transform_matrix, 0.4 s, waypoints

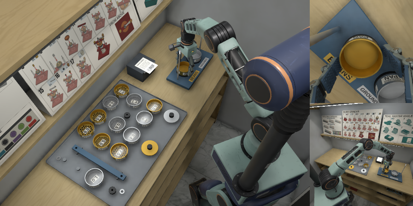R 655 10 57, 0 0 -100, 98 20 0, 91. Base. Camera -323 571 1252, 55 -22 -81, -37 -93 0
matrix: -0.196 0.981 -0.004 0.655 0.981 0.196 -0.002 0.010 -0.002 -0.005 -1.000 0.057; gripper: 0.091
base: 0.000 0.000 0.000

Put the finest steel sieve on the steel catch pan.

matrix: -0.196 0.981 -0.004 0.654 0.981 0.196 -0.003 0.011 -0.002 -0.004 -1.000 0.087
